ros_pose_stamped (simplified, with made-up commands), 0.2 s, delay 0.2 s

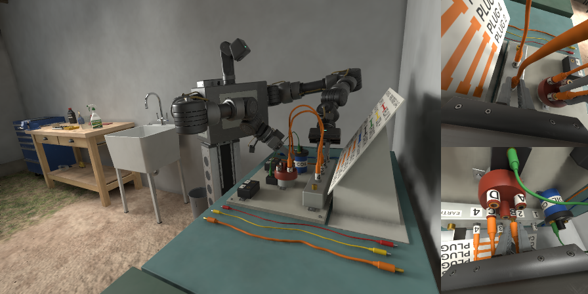R 443 24 935, 36 62 -70, -87 50 0, 14. L 539 86 934, 37 -61 -70, -86 -51 -1, 14. Base. Camera 1104 -624 1237, -86 44 -26, 47 88 -9
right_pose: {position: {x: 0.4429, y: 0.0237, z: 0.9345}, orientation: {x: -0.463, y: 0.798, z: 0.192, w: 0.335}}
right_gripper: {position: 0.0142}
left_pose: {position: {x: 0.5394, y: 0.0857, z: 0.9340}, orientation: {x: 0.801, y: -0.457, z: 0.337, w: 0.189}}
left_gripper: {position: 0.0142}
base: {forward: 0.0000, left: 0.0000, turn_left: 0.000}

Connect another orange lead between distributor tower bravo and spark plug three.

right_pose: {position: {x: 0.4433, y: 0.0238, z: 0.9318}, orientation: {x: -0.464, y: 0.799, z: 0.191, w: 0.331}}
right_gripper: {position: 0.0002}
left_pose: {position: {x: 0.5397, y: 0.0857, z: 0.9303}, orientation: {x: 0.802, y: -0.458, z: 0.334, w: 0.189}}
left_gripper: {position: 0.0000}
